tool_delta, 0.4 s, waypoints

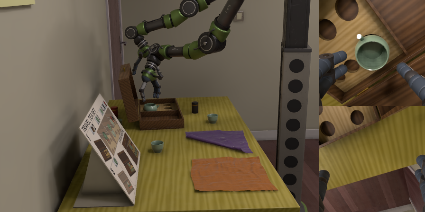R -87 432 2214, 0 100 0, -97 0 24, 126, tips 0 -75 146, 12 74 147, -12 74 147. L -66 522 1998, 0 100 0, -66 0 -75, 75, tips 0 47 145, 12 -45 147, -12 -45 147. Base. Camera 619, -1 27 96, 100 3 0

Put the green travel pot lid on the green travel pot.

R500500500500500500500 L546540485500500499486t500491500i500508500m500507500
